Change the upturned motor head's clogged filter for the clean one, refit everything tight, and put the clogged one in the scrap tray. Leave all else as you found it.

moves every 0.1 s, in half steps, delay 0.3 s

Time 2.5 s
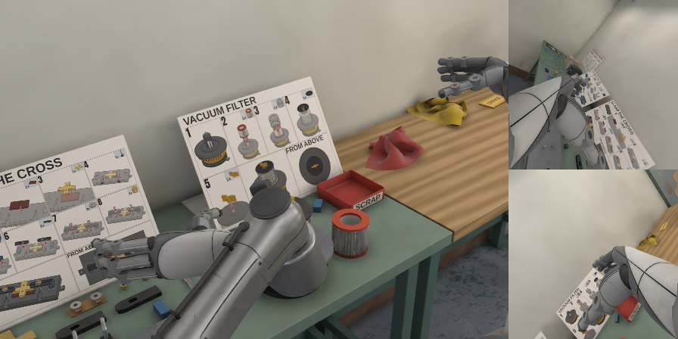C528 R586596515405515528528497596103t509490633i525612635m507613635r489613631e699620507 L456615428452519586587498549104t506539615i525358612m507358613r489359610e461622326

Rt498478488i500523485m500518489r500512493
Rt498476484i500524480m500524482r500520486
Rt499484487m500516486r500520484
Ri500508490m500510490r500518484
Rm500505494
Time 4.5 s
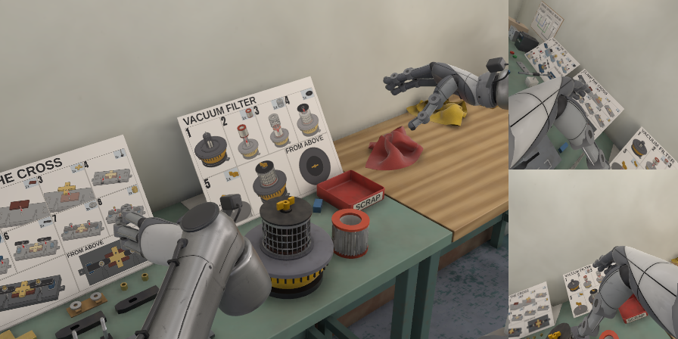C528 R562607511414551500484473595103t508485631i525608636m507608635r489608631e683623517 L461622446507527596600502492104t507524627i525374626m507374627r489374623e471611311

R451518492514476478500t502510501i500491500m500490500r500489500 L507512535496538502500t499508496i500495498m500497500r500500501
R451518492513476476500t502510500i500490500m500489500r500489500 L507510538496538502500r500499500
R451516492513478476500t502509500i500490500m500489500r500489500 L504508538496536502500
R448518492514478475500t502510500i500489500m500495500r500495500 L502512537496536502500r500499499
R448518492514478475500t502510500i500495500m500495500r500495500 L502516537499536502500
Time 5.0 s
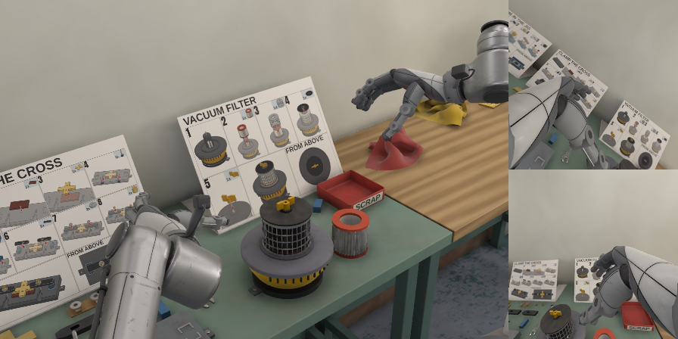C528 R548613509429570490457469585074t510501634i525593635m506590635r489591631e668623522 L463626456539532586591502458104t507522627i525375627m507375628r489375624e466619316

R450518491514478478500t502511500i500495500m500496500r500496500 L505522536499536502500
R450518491514476478500t502511500 L508528536497536500500
R451516492513476476500t500504500i500495500 L511536536497534500500
R453518490513478476500t501516498i499489499m500495499 L511542533499528502500
R451520489514478478500t500501500i501500500m500501500 L509536524499520502500
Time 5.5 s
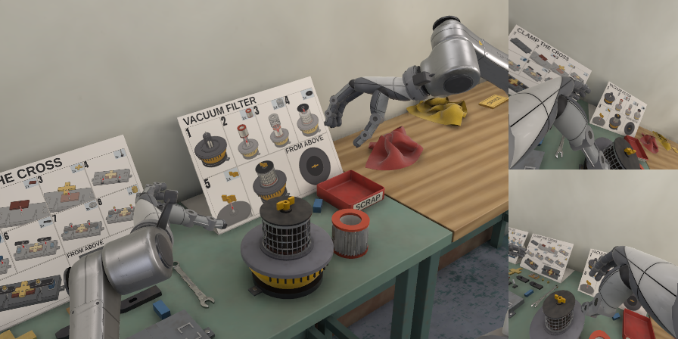C528 R534619506450586487433472569048t513517634i525582635m506581635r489582631e650621524 L465632465565536568572501431104t507523627i525374627m507374627r489374623e458645332

R451518489514478478500t500499500i500504500m500501500 L507526514499514502500
R454520489513478476500t499495501 L503514505
R454524489513478476500i500502500
R454532489514478478500 L503498500
R454536492514478478500
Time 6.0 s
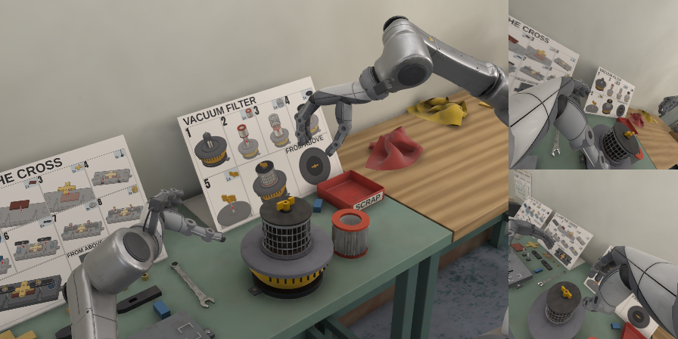C528 R521625504474596489415483549043t514521634i525580635m506580635r489581631e631617523 L467641471575537554558500419104t507523627i525374627m507374627r489374623e458657344

R458538493511480481500
R467536492509484484500
R477530493509488487500
R486520495507492492500
R494510498503496497500
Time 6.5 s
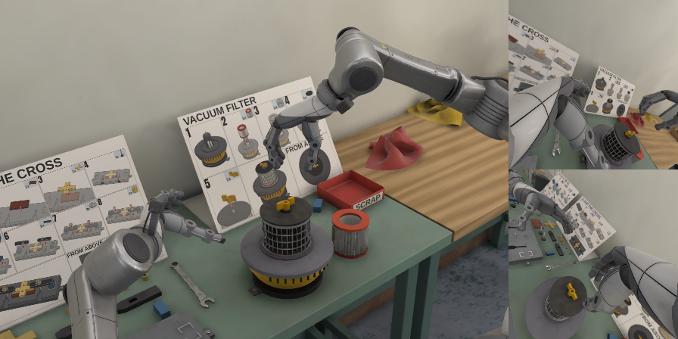C528 R509636502496600497405497530043t514521634i525581635m506580635r489581631e614616519 L466641471575537555559500419104t507523627i525374627m507374627r489374623e458657344

hold
hold
R504498498502500501500
hold
hold
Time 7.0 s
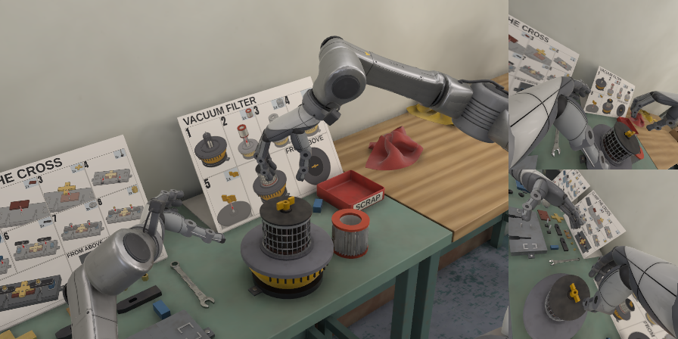C528 R507639502500600500404500526043t514521634i525581635m506580635r489581631e610616517 L466641471575537555559500419104t507523627i525374627m507374627r489374623e458657344

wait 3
R506496500 L506496500
hold
R506496500 L504496498
hold
hold
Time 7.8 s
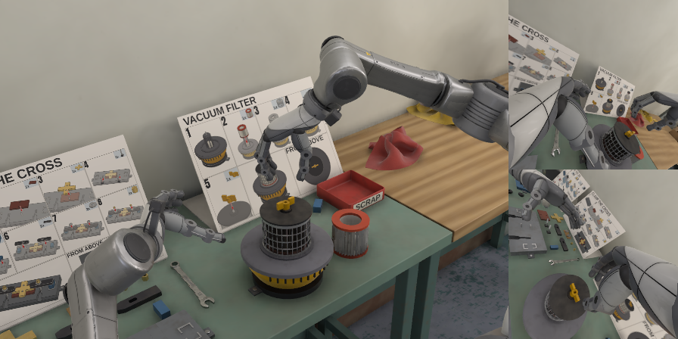C528 R507638502500600500404500526043t514521634i525581635m506580635r489581631e611616518 L467641471575537555559500419104t507523627i525374627m507374627r489374623e458657344

R499514492500492500500
R495530482500486500500
R492542479500482500500
R493546481500482500500
R498544487500488500500
R501536496
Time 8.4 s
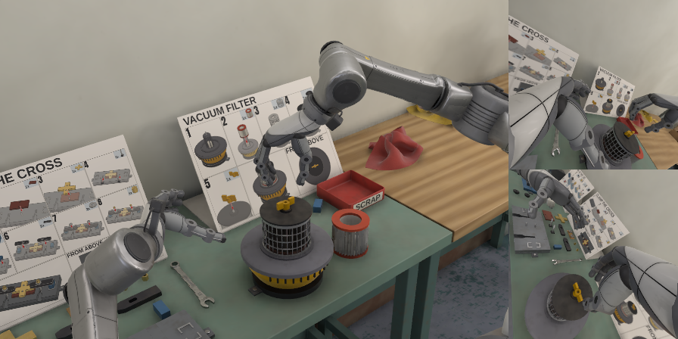C528 R506643499500600500402500520043t514521634i525581635m506580635r489581631e610620518 L467640471575537555559500419104t507523627i525374627m507374627r489374623e458657344

R498520509
R491506516
R491502516
R491500516
R492498515
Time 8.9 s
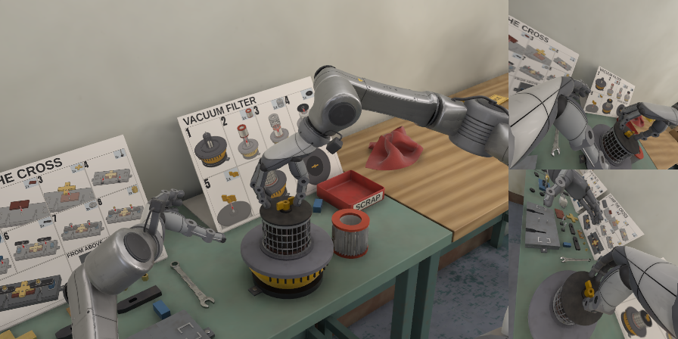C528 R504652499500600500401500512043t514521634i525581635m506580635r489581631e609625518 L467640471575537555559500419104t507523627i525374627m507374627r489374623e458657344

R492498515t500503499
hold
R500498503t501504499
R503498500t501504500
hold
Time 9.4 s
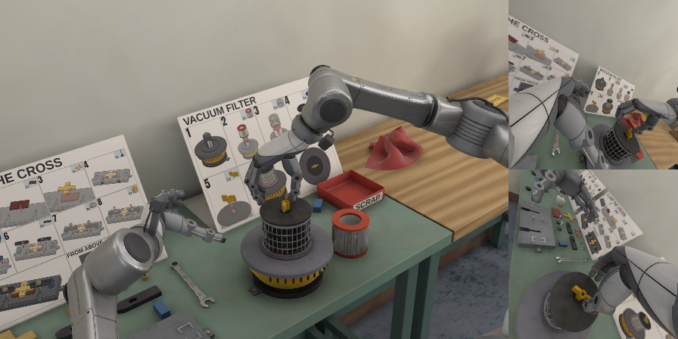C528 R501652503500600500401500513046t513518634i525581635m506580635r489581631e607626517 L467640471575537555559500419104t507523627i525374627m507374627r489374623e458657344

R500498500t501505500
R489498504
R476498503
R465498488
R464498468500502500500t501505499
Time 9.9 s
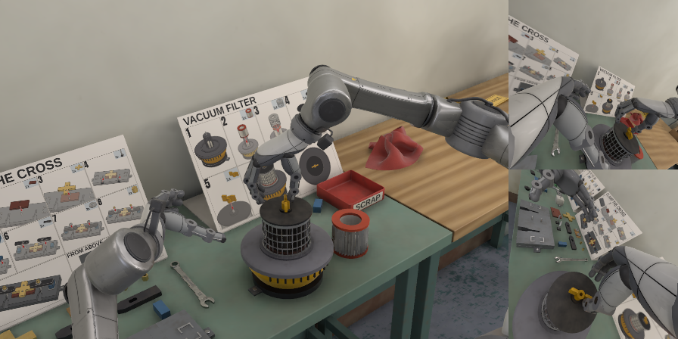C528 R501652503500600500401500513045t513520634i525581635m506580635r489581631e606626517 L467640471575537555559500419104t507523627i525374627m507374627r489374623e458657344

R487498451t501506499
R517496444e500504500
R546496463t500501500
R560498492500502500500t500498501
R551498526t499496501
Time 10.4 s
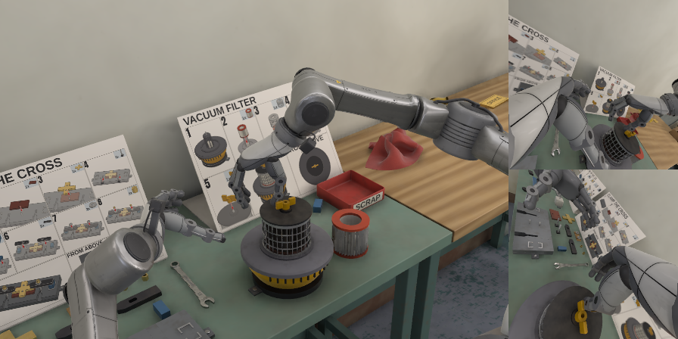C528 R494652497501600500401501513039t514525633i525581635m506580635r489581631e601624514 L466641471575537555559500419104t507523627i525374627m507374627r489374623e458657344

R532498549t499494501
R500498555500502500500t499493501
R472500547t499493501
R450500518
R447498488
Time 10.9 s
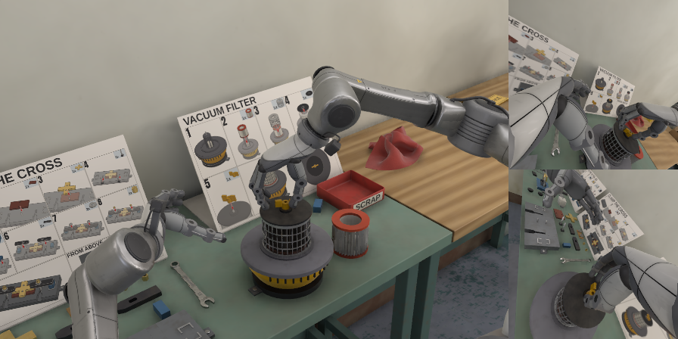C528 R505652500500600500401500514040t514524634i525581635m506580635r489581631e609625518 L467640471575537555559500419104t507523627i525374627m507374627r489374623e458657344

R465496458500502500500t501503499
R493496444t501506499
R526496446500502503500t501505499
R552496465t500502500
R559498499
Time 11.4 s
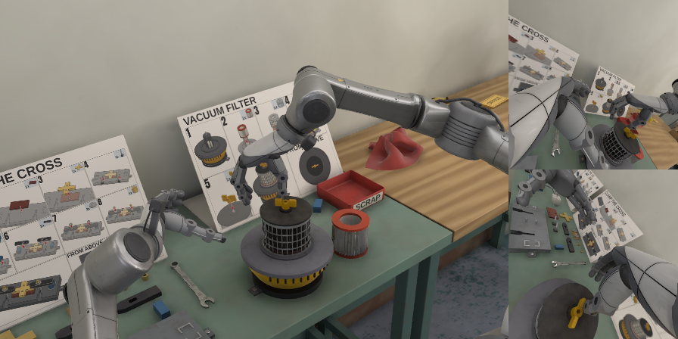C528 R494652499501600500401501516046t513518634i525581635m506580635r489581631e600624514 L466641471575537555559500419104t507523627i525374627m507374627r489374623e458657344

R550498531t500497500
R523500552498502499500t499496501
R493500557t499495501
R464498538t499496501
R450498512
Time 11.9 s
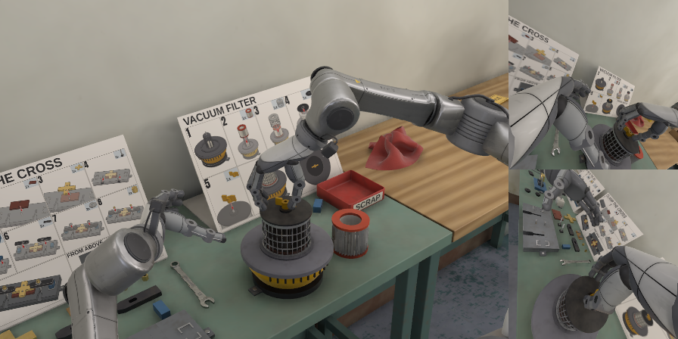C528 R505652498500600500401500517040t514524633i525581635m506580635r489581631e610624518 L467640471575537555559500419104t507523627i525374627m507374627r489374623e458657344

R453498480502502501500t500502500
R470498455t501505499e463502481
R500496445t501506499e485502492
R530496447t501504499e510502506 Le498494506
R555496474500502500500
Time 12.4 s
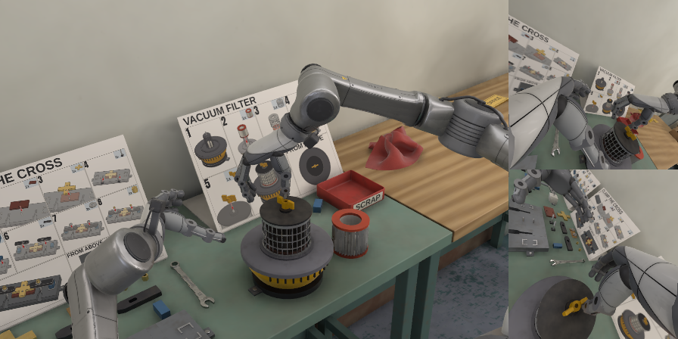C528 R495652502501600500402501518047t513517635i525581635m506580635r489581631e600624514 L467641471575537555559500419104t507523627i525374627m507374627r489374623e458657344

R561498506500502500500
R545500537500502500500t499497501
R519500554t499496501
R485498553t499496501
R459498538500502500500t500497500
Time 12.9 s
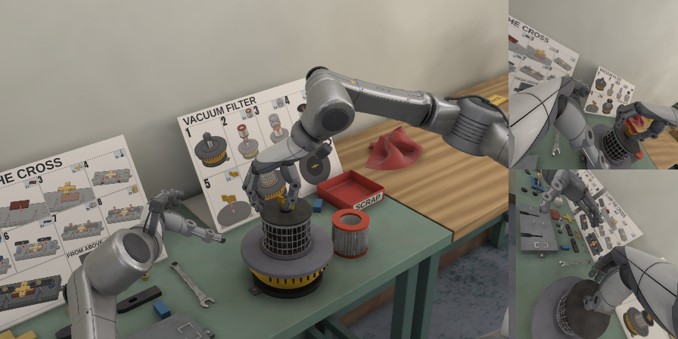C528 R504651495500600500402500519040t514524633i525581635m506580635r489581631e609624518 L467640471575537555559500419104t507523627i525374627m507374627r489374623e458656344

R448498505
R453498472t500502500
R478496449t501505500
R506496441500502503500t501506500
R538498453t501504500
